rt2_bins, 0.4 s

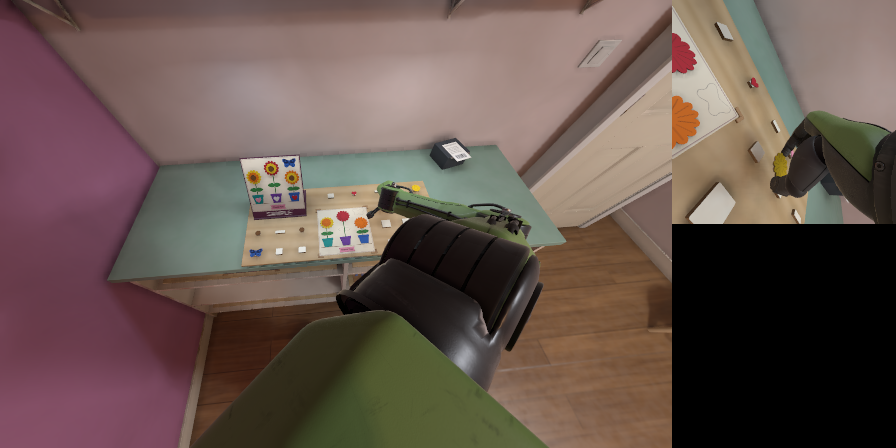R 325 -596 56, -22 -43 -88, 85 -53 4, 21, tips 14 21 124, 15 70 126, 6 44 67, -10 42 60. Base. Head -46 57. Camera 98 -51 756, 37 -39 -84, -72 -69 0

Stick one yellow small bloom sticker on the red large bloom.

0 168 187 128 150 109 128 239 128 128 128 128 128 128 128 128 128 128 128 128 128 128 128 128 128
